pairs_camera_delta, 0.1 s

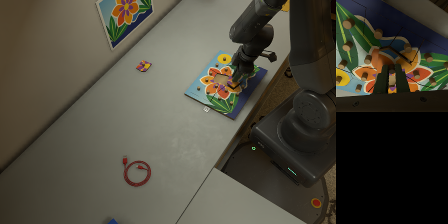R 267 -139 1142, -17 53 83, -7 84 -54, 11. Base. Camera 937, -8 -55 -83

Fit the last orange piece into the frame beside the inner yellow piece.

position x=+0 y=+1 z=+1 grip=-11 | base forward=+0 left=+0 turn_left=+0.0
